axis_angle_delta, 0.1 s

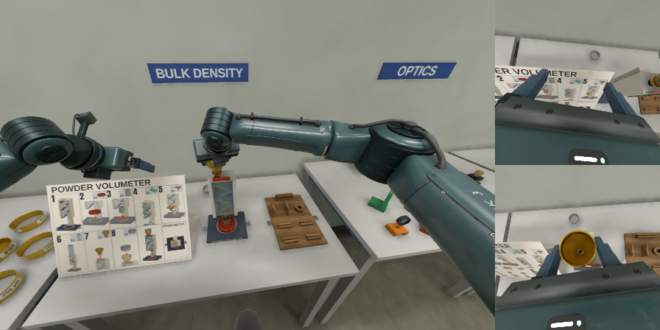R 566 104 335, 63 22 -75, 33 -94 1, 63. L 507 336 344, 70 0 -72, -2 -100 -1, 106. Base. Camera 118 0 606, 84 0 -54, 0 -100 0

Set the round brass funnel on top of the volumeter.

right position: -0.1 0.1 -0.5; gripper: 5.3
left position: 0.0 0.0 0.0
base: 0.0 0.0 0.0
